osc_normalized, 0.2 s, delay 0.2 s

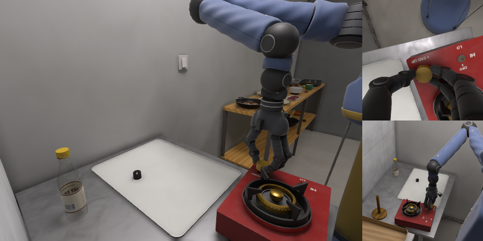R 517 -239 115, -1 0 -100, 4 100 0, 29, tips 0 -26 175, 15 26 177, -15 26 177. Base. Camera 1019 71 446, -50 -80 -33, -85 53 -1

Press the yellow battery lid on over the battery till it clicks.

[-0.006, 0.000, -0.034, 0.000, 0.000, 0.000, 0.81, 0.000, 0.000, 0.000, 0.000, 0.000, 0.000, 0.000, 0.000, 0.000, 0.000, 0.000, 0.000]
